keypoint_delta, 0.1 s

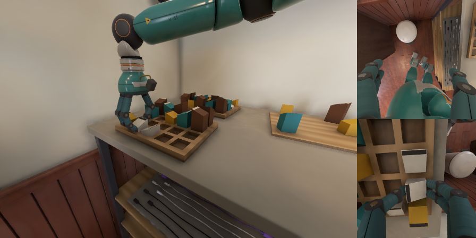R -122 137 344, -1 100 0, -58 0 -81, 33, tips 0 -25 145, 12 25 147, -12 25 146. L -236 -90 15, -1 100 1, 71 0 70, 126, tips 0 75 145, 12 -74 147, -12 -74 147. Base. Head -26 20. Camera 976, 0 34 94, 100 0 0

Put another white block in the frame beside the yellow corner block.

R500503500492500488508500512t500503500i500497499m500497499 L500500500 B500500500
